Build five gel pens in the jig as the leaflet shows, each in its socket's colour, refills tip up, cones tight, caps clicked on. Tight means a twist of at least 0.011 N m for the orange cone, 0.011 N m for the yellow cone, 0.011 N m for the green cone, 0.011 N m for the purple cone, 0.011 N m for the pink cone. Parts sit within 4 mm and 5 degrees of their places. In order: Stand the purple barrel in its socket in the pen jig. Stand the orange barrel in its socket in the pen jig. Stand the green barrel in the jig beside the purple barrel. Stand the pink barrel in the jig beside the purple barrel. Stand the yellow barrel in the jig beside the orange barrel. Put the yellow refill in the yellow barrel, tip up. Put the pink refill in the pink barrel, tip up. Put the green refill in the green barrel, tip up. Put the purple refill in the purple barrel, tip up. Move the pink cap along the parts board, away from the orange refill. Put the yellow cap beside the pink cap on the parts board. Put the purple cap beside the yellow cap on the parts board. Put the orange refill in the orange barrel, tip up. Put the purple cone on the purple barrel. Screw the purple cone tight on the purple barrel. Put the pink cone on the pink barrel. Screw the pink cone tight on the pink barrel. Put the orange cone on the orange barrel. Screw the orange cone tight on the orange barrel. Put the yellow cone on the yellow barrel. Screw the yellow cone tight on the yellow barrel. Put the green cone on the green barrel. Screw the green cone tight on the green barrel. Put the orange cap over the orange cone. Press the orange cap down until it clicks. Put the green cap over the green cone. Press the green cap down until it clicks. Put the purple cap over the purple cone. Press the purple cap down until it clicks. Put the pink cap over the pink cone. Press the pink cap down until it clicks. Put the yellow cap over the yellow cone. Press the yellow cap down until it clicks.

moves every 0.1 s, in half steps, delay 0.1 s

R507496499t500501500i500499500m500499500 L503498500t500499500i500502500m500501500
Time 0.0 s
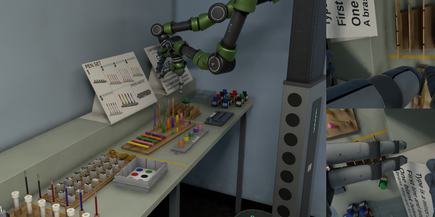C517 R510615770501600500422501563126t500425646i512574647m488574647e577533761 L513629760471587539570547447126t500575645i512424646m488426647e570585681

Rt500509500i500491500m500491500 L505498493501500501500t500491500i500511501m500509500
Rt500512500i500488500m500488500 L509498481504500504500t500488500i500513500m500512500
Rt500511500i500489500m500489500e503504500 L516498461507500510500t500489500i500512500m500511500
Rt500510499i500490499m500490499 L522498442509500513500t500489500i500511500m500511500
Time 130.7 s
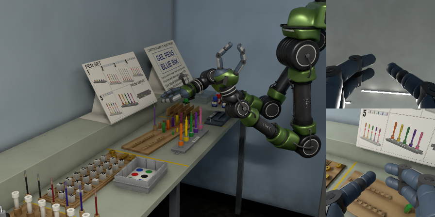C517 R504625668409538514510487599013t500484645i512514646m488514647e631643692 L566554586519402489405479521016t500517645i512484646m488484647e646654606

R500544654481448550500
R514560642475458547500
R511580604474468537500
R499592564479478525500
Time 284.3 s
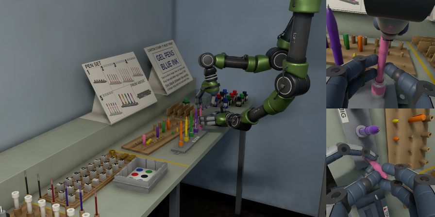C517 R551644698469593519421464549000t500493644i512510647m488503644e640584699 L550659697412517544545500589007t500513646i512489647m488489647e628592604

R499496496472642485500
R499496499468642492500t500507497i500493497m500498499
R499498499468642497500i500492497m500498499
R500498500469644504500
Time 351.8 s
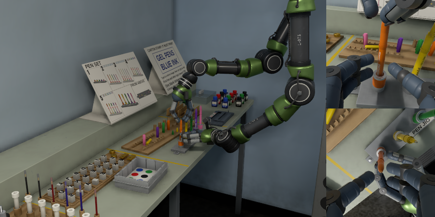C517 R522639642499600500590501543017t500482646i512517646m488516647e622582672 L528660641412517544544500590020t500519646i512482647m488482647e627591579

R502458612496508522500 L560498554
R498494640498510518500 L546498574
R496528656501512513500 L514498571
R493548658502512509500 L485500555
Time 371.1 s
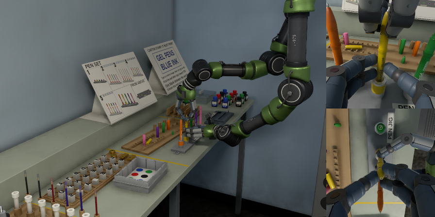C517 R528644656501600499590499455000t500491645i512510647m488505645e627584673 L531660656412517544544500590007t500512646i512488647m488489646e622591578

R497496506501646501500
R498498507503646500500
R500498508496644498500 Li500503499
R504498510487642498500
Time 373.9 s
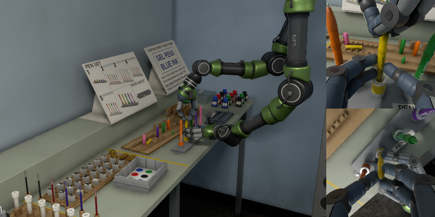C517 R529644656501600499593500536000t500491645i512510647m488505645e630586677 L530660656412517544544500590006t500512645i512488647m488489646e622591578

hold
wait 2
Li500504498m500502499
R504498502
R506500503
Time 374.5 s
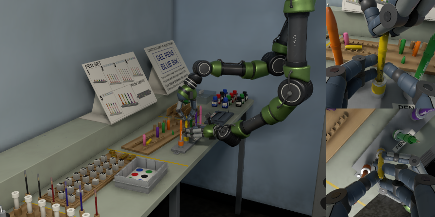C517 R529644656500600500594500535000t500491645i512510647m488505645e631586677 L530660656412517544544500590006t500512645i512488647m488489646e622591578

hold
hold
hold
hold
Rt500501499i500497499
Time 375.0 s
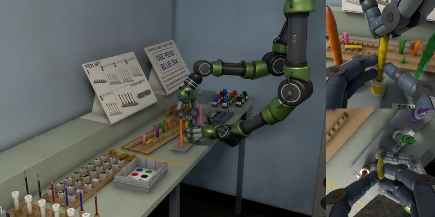C517 R529644656500600500594500535000t500491645i512510647m488505645e631586678 L531660656412517544544500590006t500512645i512489646m488489646e622591578

R503498500t500500501i500499500
Rt500499500i500502500m500502500
Rt500498500i500503500m500503500
Rt500497499i500505500m500505500
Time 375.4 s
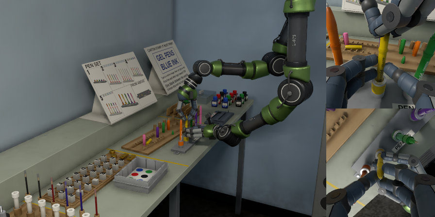C517 R529644656500600500594500535002t500489646i512511647m488505645e631586678 L530660656412517544544500590006t500512645i512489646m488489646e622591578

Rt500493499i500506500m500507501
Rt500493499i500504500m500507501
Rm500506501
Rt500498500m500504501
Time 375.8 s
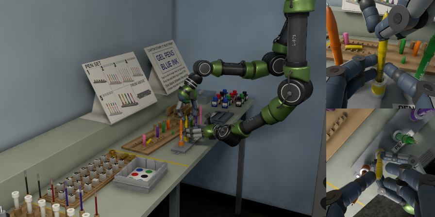C517 R529644656500600500594500535013t500484645i512516647m488512645e631586678 L530660656412517544544500590007t500512645i512488646m488489646e622591578

Rt500500501m500503501
R501498499500496500500
R500498497500490500500t500501500
R500498497501472499500
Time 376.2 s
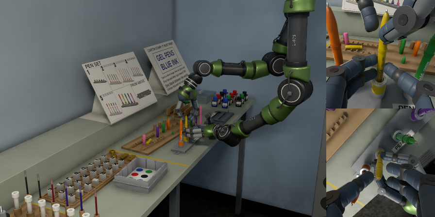C517 R529644656500600500593500536018t500482646i512517647m488516647e631586678 L530660656412517544544500590007t500512645i512488646m488489646e622591578

R501498499501446499500
R503498500501416499500
R506498503500386500500
R504496504497368500500
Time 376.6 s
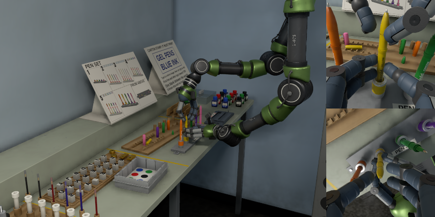C517 R529644656501600501576498565017t500482645i512517647m488516647e629585678 L530660656412517544544500590006t500512645i512488646m488489646e622591578

R505496506497358500500
R503496506497356500500
R503498506499354499500
R503498506504354502500
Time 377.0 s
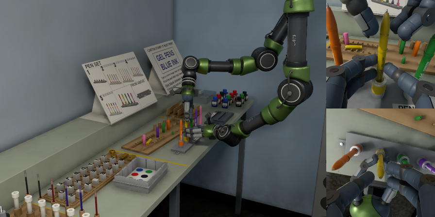C517 R530644657500600501505499600017t500482645i512517647m488516647e619581680 L530660656412517544544500590007t500512645i512488646m488489646e622591578

R504496504513356505500
R506498503522358515500
R506498503529362525500
R506500503525362534500
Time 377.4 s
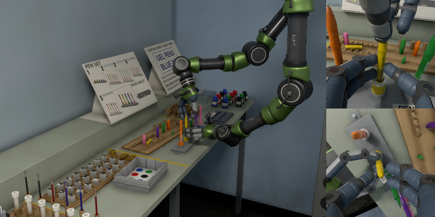C517 R530644658491599506430489570017t500482645i512517647m488516647e608574677 L530660656412517544544500590007t500512645i512488646m488489646e622591578

R505500506518362535500
R504500507510360529500
R500498508504358516500
R494498505504358496500
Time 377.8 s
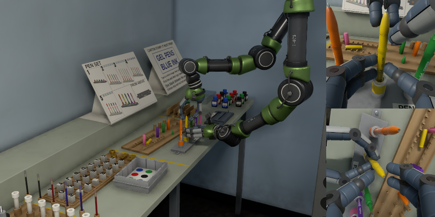C517 R529644659468595498405468497017t500482645i512517647m488516647e614578674 L530660656412517544544500590006t500512645i512488646m488489646e622591578

R490498501512358481500
R489496497522360471500
R490496493534362472500
R495496488536362478500
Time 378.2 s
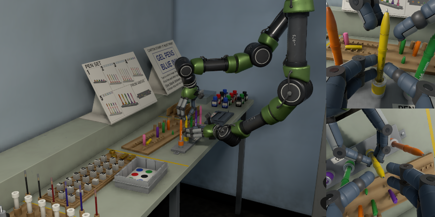C517 R527644659486598485436480426017t500482645i512517647m488516647e609574672 L530660656412517544544500590006t500512645i512488646m488489646e622591578

R499496487535360487500
R502496490524358497500
R505498493514356501500
R506500495506356503500
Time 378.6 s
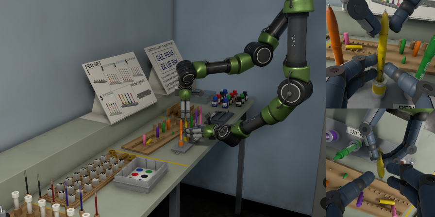C517 R527643657501600498510498401017t500482645i512517647m488516647e608573666 L530660656412517544544500590006t500512645i512488646m488489646e622591578

R507500496501354501500
R506500495500364503500
R507500496498380504500
R506500497498410504500
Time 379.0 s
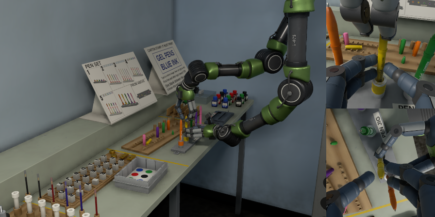C517 R528644656502600501580499440017t500482645i512517647m488516647e622581670 L530660656412517544544500590006t500512645i512488646m488489646e622591578

R506498497498448504500
hold
hold
hold
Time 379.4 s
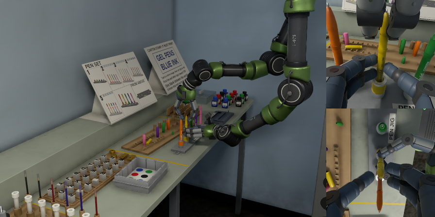C517 R528643656500600501594500467017t500482645i512517647m488516647e628584673 L530660656412517544544500590006t500512645i512488646m488489646e622591578

hold
R503500500499500499500t500504500i500495500m500495500
hold
R503500500497500500500t500504500i500495500m500495500
Rt500504500i500495500m500495500
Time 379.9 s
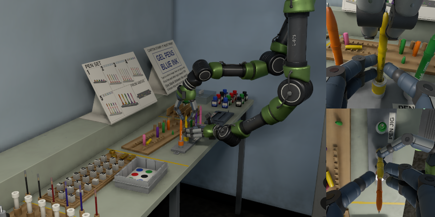C517 R528644656500600500594500467014t500484645i512515647m488515647e628584673 L530660656412517544544500590006t500512645i512488646m488489646e622591578

Rt500504500i500495500m500495500
Rt500504500i500495500m500495500
Rt500502500i500499500m500494500
R503498500500504500500t500504498i500495498m500497498
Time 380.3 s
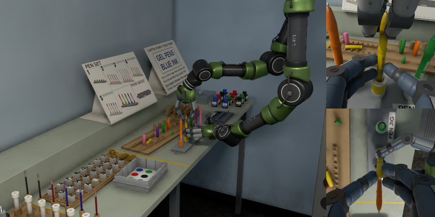C517 R528644656500600499594500467004t500488646i512510647m488508647e628585673 L530660656412517544544500590006t500512645i512488646m488489646e622591578

R500498500500530500500t500509495i500491495m500494496
R499498501501562499500t500514493i500487494m500492495
R497498503501600499500
R497496506501626499500
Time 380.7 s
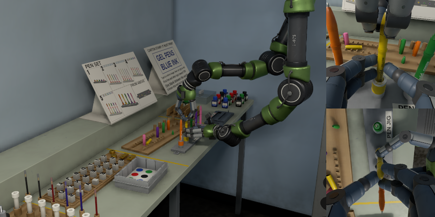C517 R528644656501600499589499454000t500491644i512509647m488502644e626584672 L530660656412517544544500590006t500512645i512488646m488489646e622591578

R497496506501640499500t500511495i500487494
R498496507500644500500
R502496509496646498500
R504496510487646498500
